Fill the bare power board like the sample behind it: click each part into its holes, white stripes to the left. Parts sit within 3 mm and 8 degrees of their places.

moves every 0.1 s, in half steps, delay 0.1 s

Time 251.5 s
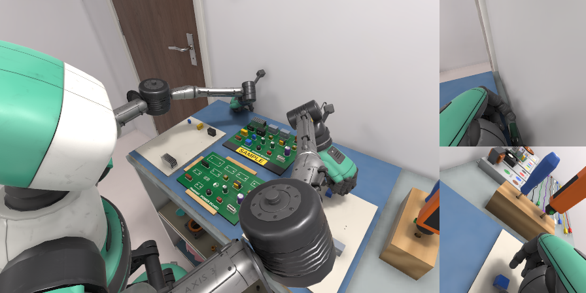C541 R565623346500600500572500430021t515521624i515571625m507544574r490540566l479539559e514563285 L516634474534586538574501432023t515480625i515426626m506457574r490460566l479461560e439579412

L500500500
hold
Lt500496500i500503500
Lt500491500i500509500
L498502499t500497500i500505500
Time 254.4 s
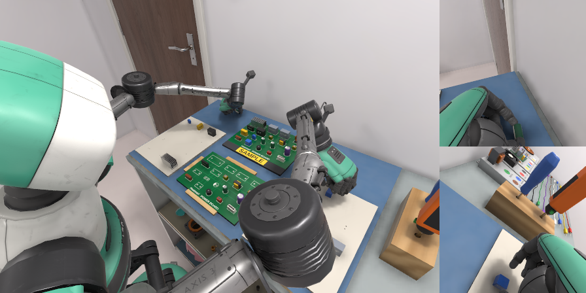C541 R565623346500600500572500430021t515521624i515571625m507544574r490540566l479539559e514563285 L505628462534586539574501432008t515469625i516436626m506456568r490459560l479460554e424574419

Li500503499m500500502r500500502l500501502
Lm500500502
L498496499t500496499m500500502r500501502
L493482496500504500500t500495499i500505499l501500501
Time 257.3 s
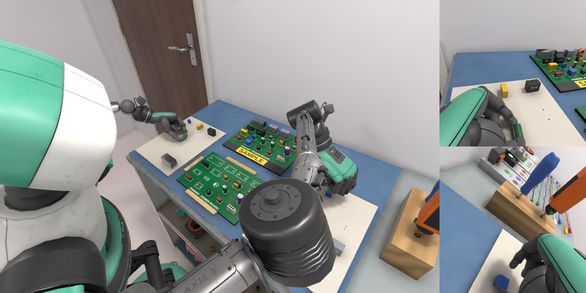C541 R565623346500600500572500430021t515521624i515571625m507544574r490540566l479539559e514563285 L448628423548576456432500426008t515469625i515436626m506456567r490458559l478460554e337577384

hold
hold
Lt500495499m500500499
Lt499497499i500503499
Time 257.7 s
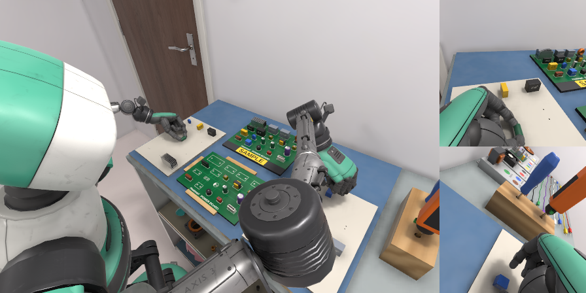C541 R565623346500600500572500430021t515521624i515571625m507544574r490540566l479539559e514563285 L448628423548576456432500426004t516466624i516439625m506455567r490458559l478460554e337577384

Lt500499500i500501500m500501500
L500498500t500502500i500499500m500500501
Lt501502500i500498500
Lt501503500i500497500
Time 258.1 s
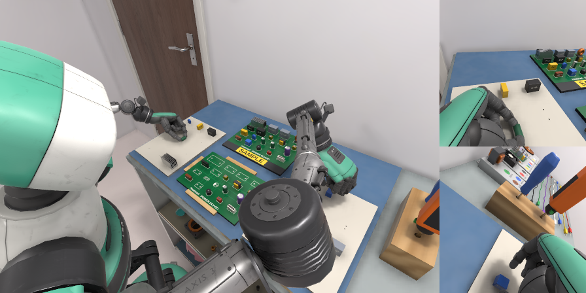C541 R565623346500600500572500430021t515521624i515571625m507544574r490540566l479539559e514563285 L448628423548576456432500426006t516468624i515438625m506456567r490458559l478460554e337577384

Lt500503500i500497500
L500498500502500501500t500506500i500494500m500500502r500500502l500500501
L502498496509506509500t499510500i499491500m500501504r500501504l501501504
L504496496520510519500t499509500m500501505r500501505l501501504
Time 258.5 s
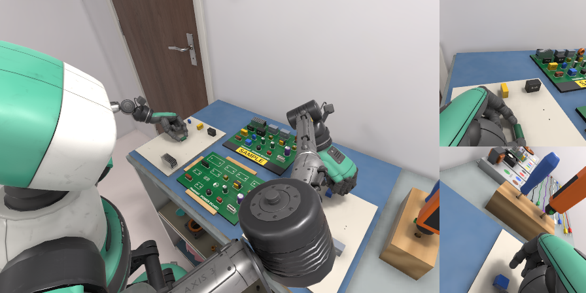C541 R565623346500600500572500430021t515521624i515571625m507544574r490540566l479539559e514563285 L448628423546578457431500427015t516474624i515431625m507456569r490459561l478460555e337575384

L506496492531512531500m500501504r500501504l501501504
L508496488540510540500t500503500i500498500m500500503r500500502l500500502e521452529
L510498485545510545500r500500502l500500502e526466533
L511498487549508545500e535482542
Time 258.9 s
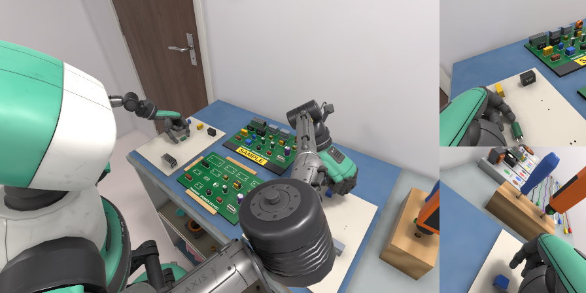C541 R565623346500600500572500430021t515521624i515571625m507544574r490540566l479539559e514563285 L449628421520595478426500433023t515480624i515426625m507457573r490459565l479461559e341567390

L509502491551508546500e541494552
L509500496540506536500
L504500500522502518500
L500500500506500505500
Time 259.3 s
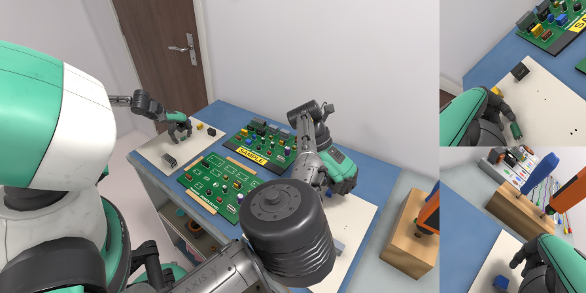C541 R565623346500600500572500430021t515521624i515571625m507544574r490540566l479539559e514563285 L450627421496600505424500435024t515480624i515426625m507456574r490459566l478461560e348566399

hold
hold
L500492500
L502480501
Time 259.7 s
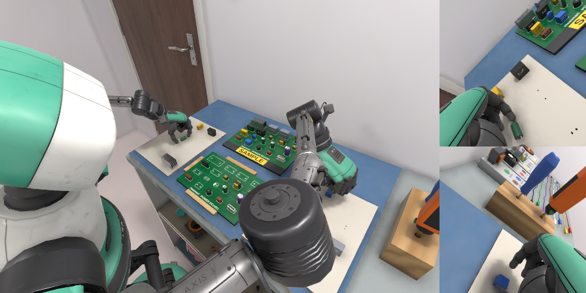C541 R565623346500600500572500430021t515521624i515571625m507544574r490540566l479539559e514563285 L449627421496600505424500435024t515480624i515426625m507456574r490459566l478461560e348566399

L503472504
L503470504
L502482501
L502492501
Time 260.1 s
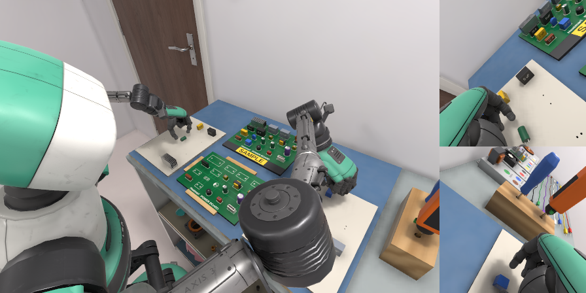C541 R565623346500600500572500430021t515521624i515571625m507544574r490540566l479539559e514563285 L450622422496600505424500435024t515480624i515426625m507456574r490459566l479461560e348566398

hold
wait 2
R502500496 L503500499500502500500 B500500501
R504500493500502500500 L507500499 B499499503
R507500490 L513500500500502500500 B498498506
